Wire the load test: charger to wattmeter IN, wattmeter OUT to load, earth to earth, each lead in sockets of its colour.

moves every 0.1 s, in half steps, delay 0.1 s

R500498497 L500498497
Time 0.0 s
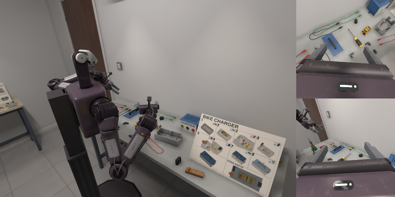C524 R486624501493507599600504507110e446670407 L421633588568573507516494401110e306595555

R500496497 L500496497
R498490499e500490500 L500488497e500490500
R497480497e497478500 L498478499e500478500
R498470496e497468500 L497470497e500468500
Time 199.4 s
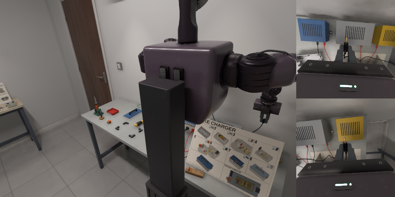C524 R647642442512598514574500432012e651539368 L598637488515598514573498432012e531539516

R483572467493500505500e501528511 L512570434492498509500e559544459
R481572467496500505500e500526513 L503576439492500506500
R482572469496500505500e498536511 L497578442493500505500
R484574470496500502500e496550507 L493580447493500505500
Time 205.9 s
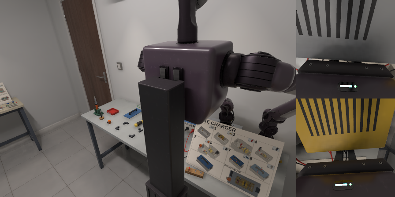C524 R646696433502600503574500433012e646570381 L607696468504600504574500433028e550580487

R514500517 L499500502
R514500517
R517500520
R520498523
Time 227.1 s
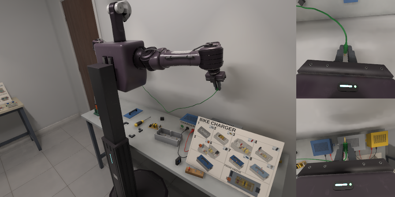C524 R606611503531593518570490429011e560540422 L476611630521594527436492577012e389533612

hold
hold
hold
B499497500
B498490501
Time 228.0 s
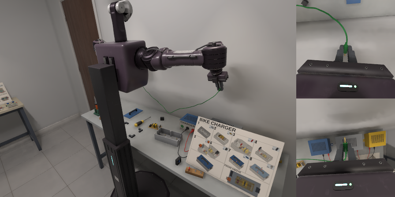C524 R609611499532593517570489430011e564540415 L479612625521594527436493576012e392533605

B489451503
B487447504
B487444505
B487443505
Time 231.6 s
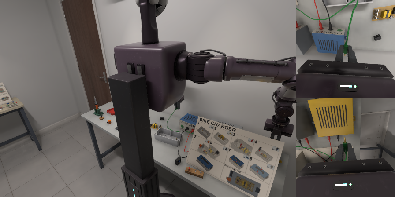C524 R653665424506600507574500433011e613549373 L542658529512598514426500567012e477551549

R489570480497500503500 L501584456497500500500e522574477
R492562488 L501578469497500500500e514566478
R494558495 L497572482
R495558496 L498568490
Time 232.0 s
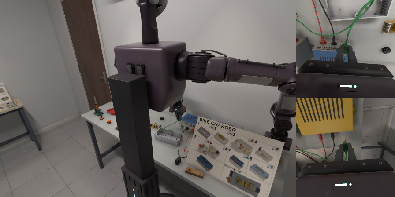C524 R651681420503600505574501433011e615555379 L543677519511599512426500567012e483567545

R496556499 L498566496
R497546500 L497556500
R497532500 L497542500e499536483
R497516500 L497522500e494526489
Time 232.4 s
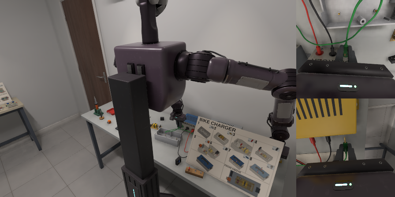C524 R651694419503600505574501433011e615563386 L543692518511599512426500567012e485575540

hold
hold
hold
hold
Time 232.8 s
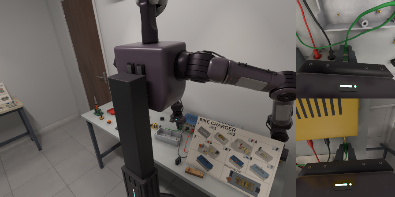C524 R651696419504600505574500432011e615564388 L543695518511599512426500567012e484579539

hold
L497500503
R497496503 L498500506
hold
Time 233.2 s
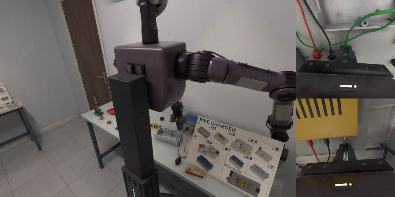C524 R651696419504600505574500432011e615564388 L543695518511599512426500567012e484579539

hold
R497498500
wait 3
L499498504499500502500
L501498508
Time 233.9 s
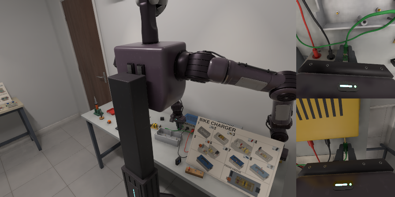C524 R651696420504600505574500432011e615565388 L543695519511599512426500567012e484579539

L505500510
L505500507
L505498507
L505498507
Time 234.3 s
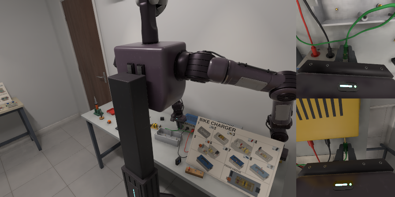C524 R651696420504600505574500432011e615565388 L544695521510599512426500567012e484578539

L506498508
L506498508
L506498511
L510498513
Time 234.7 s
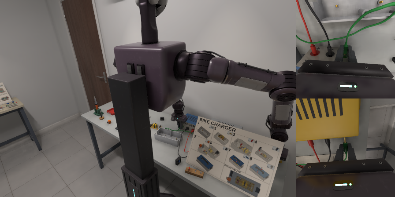C524 R651696420504600505574500432011e615565388 L545695522510599511426499567012e485579538

L510498513
L510498513
L513498516
L516498519
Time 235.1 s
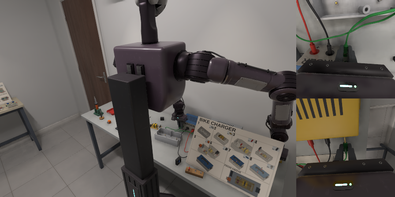C524 R651696420504600505574500432011e615565388 L546695523509599511426499568012e486579538

L519498521
L519500524
L517498523
L499500502501500498500
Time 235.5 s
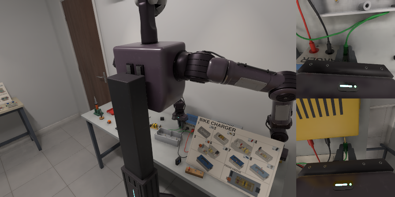C524 R651696420504600505574500432011e615565388 L547695524508599510426499568012e487579538

L499500502503498497500
hold
hold
L500498503
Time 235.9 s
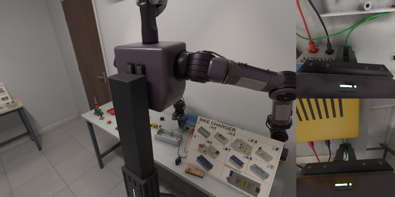C524 R651697420503600504574500432011e615565388 L547695524509599511426499567012e486579538

hold
hold
R499498502 L500498503503500497516
R502496504
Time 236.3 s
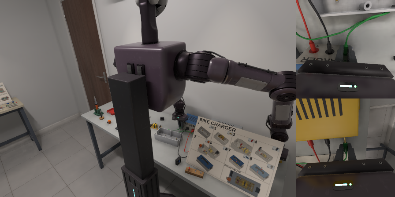C524 R651696420504600505574500432011e615565388 L547695524509599511426499567012e486579538

R503496508
R505498510
R505498507
R503498508
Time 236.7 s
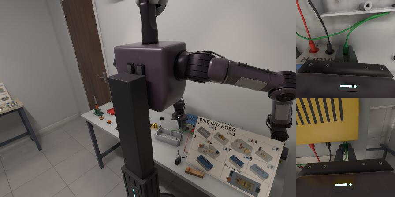C524 R652696421504600505574500432011e615565389 L547695524510599512426500567021e486579538

R503496508
R505496507
R505498507
R506498508
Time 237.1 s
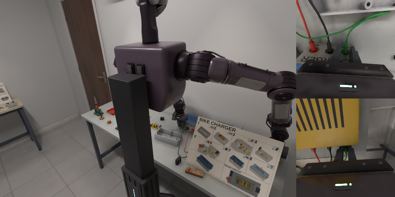C524 R654696423503600505574501433011e615566391 L547695524510599512426500567028e485579538

R509498511
R510498513
R510498513
R511498515
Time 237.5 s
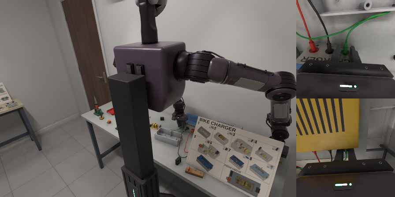C524 R655696424503600504574501433011e615566393 L547695524510599512426500567028e486579538

R513498516
R516498519
R519500521
R522500524
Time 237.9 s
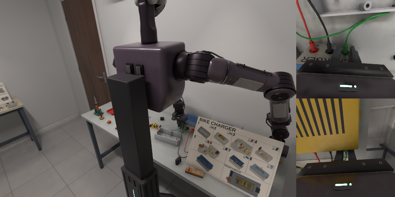C524 R655696424502600503574501433011e615567395 L547695524510599512426500567028e486579538

R522498524
R500500500501500498500
R500498503
R500498503
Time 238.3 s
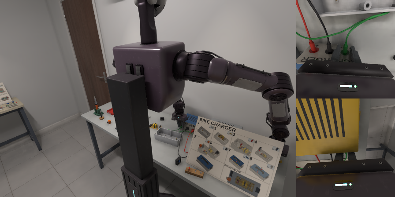C524 R656696425502600503574501433011e615568396 L547695524510599512426500567028e486579538

hold
hold
hold
R499498502504500495500
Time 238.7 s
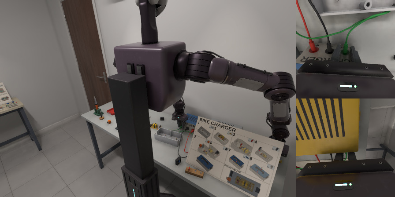C524 R656696425502600503574501433011e615567395 L547695524510599512426500567028e486579538

R494498498504500495517
hold
hold
hold
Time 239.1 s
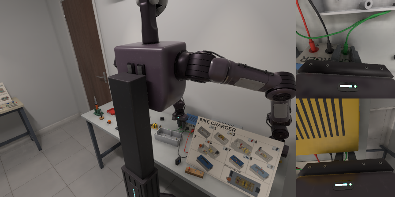C524 R656696425503600504574500433011e615567394 L547695524510599512426500567028e485579538

hold
hold
R498494499 L497496500
R498474499 L497478497
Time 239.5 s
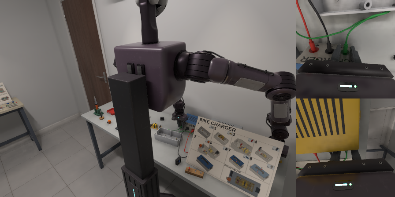C524 R655696425504600505574501433028e615566393 L547695524510599512426500567028e485579538

R497448500 L494454498500500500540
R496422502 L486430498501502498540
R496404502 L477414502501502498540e472454529
R497396500 L467412508503504500540e465448531
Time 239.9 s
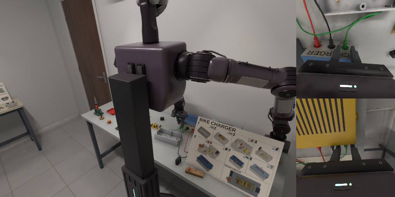C524 R655686425504600505574500433028e616559387 L546686524511599512426499568028e482574542

R499394502 L457414516504506498540e454450529
R499394502 L453416520505508497540e444450525
R497394503 L452416522505508497540e440450520
R497394503 L452414522507508498500
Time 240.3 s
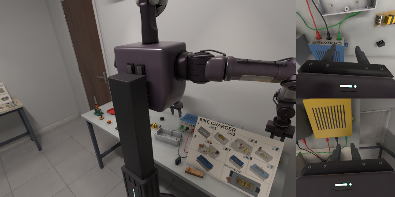C524 R656663425504600505574500433028e614549375 L538666527513598515429499571065e471563549

R496396502497500500540 L450416521506508500500
R485400508500498500540 L450416521506506500500
R467410519503496497540 L451416523505506497500
R442434534505494494540 L451418523505508497500e426456494
